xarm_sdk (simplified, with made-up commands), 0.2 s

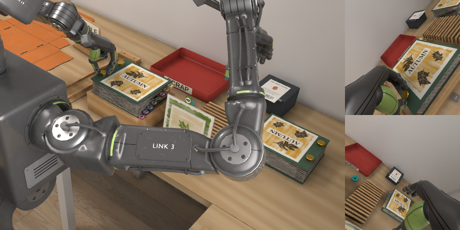R 448 -356 1105, 0 1 -100, 100 -1 0, 96, tips 15 -12 123, 21 106 124, 4 106 125, -13 107 122, -28 104 102. L 425 77 912, 1 0 -100, -94 35 -1, 9, tips 8 -33 123, 24 -56 124, 7 -58 125, -10 -41 57, -22 -41 52. Base. Camera -381 -715 1632, 66 43 -62, 59 -80 7
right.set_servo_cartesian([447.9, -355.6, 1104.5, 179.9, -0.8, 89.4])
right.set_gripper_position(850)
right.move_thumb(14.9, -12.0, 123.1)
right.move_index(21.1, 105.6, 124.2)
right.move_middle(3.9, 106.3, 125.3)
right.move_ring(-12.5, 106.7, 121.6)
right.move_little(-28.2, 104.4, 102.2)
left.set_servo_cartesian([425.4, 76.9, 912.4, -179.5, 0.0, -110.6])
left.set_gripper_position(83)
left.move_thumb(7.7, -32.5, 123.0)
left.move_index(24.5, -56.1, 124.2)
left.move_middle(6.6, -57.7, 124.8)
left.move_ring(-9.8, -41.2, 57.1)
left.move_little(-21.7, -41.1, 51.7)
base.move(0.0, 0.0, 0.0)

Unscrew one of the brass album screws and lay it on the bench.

right.set_servo_cartesian([447.8, -355.6, 1104.5, 179.9, -0.8, 89.4])
left.set_servo_cartesian([424.5, 77.1, 910.6, -179.7, 0.0, -108.7])
left.set_gripper_position(0)
left.move_thumb(24.7, -65.5, 108.0)
left.move_index(20.7, -41.1, 117.2)
left.move_middle(4.7, -37.8, 114.1)
left.move_ring(-9.8, -41.9, 55.8)
left.move_little(-21.7, -42.1, 50.7)
